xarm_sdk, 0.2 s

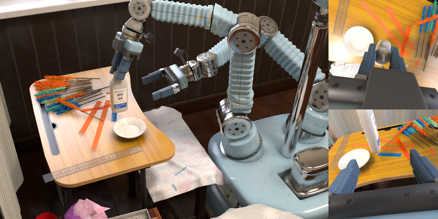R 215 460 88, 0 98 -22, 100 0 0, 94. L 188 584 192, -9 42 -90, 98 20 0, 29. Camera -909 877 894, 74 -31 -60, -38 -93 1
right.set_servo_cartesian([215.5, 460.3, 88.3, 180.0, -77.6, 89.9])
right.set_gripper_position(850)
left.set_servo_cartesian([188.4, 584.0, 191.6, -179.8, -25.6, 101.4])
left.set_gripper_position(263)

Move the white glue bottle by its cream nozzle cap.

left.set_servo_cartesian([211.1, 545.5, 176.5, -180.1, -24.9, 104.0])
left.set_gripper_position(175)
